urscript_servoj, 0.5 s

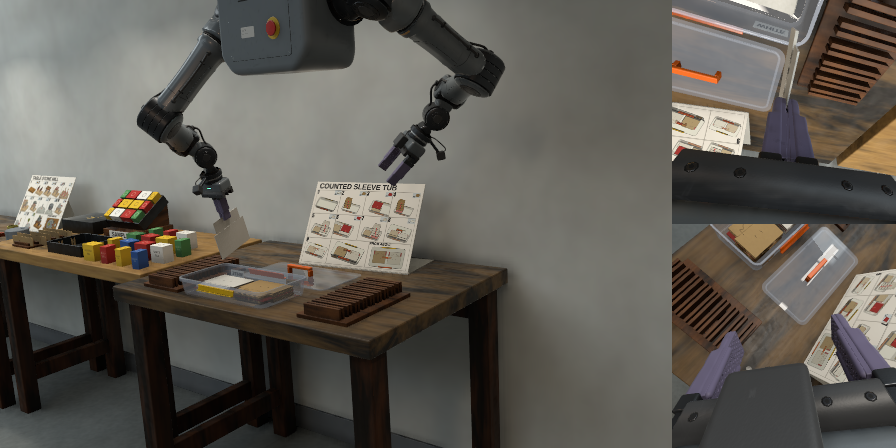R joints 55 15 -76 74 -70 8 -12, 389 71 1141, -39 56 -74, 53 79 32, 94. L joints -41 16 49 97 -60 -35 36, 148 562 1013, 29 5 -96, -20 98 -1, 0. Torso joints 747. Base. Camera -1108 -1337 1398, 66 73 -19, 73 -68 -6
servoj([0.9626, 0.2611, -1.3341, 1.2998, -1.2304, 0.1387, -0.2163]) # right
rq_move(0) # right
servoj([-0.7206, 0.2861, 0.8520, 1.7011, -1.0470, -0.6135, 0.6360]) # left
rq_move(254) # left
set_torso([0.747])
set_base([0.000, 0.000, 0.0000])

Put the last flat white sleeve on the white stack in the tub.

servoj([0.9617, 0.2615, -1.3339, 1.3016, -1.2292, 0.1370, -0.2152]) # right
servoj([-1.0309, 0.1050, 0.6712, 1.8364, -0.6221, -0.2341, -0.5434]) # left
set_base([0.000, 0.000, 0.0001])
